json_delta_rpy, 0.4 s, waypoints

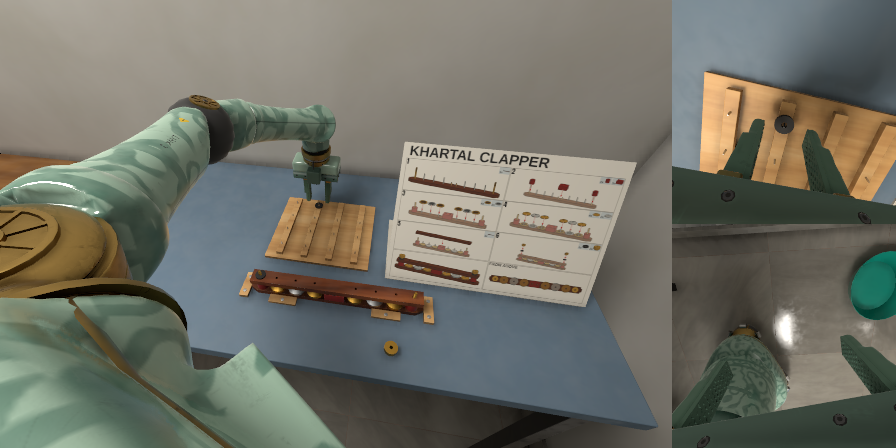R 47 -493 764, -1 0 -100, -72 -69 1, 110. L 536 513 872, 0 1 -100, 55 -84 -1, 40. Base. Head 43 46. Camera 116 55 1402, 51 48 -72, 68 -73 0

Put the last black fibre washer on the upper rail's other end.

{"right": {"position": {"x": 0.3, "y": 0.0, "z": -0.1}}, "left": {"position": {"x": 0.3, "y": 0.2, "z": -22.3}, "rotation": {"roll": -0.1, "pitch": 0.1, "yaw": 0.0}}, "head": {"pan": -0.1, "tilt": 0.0}}
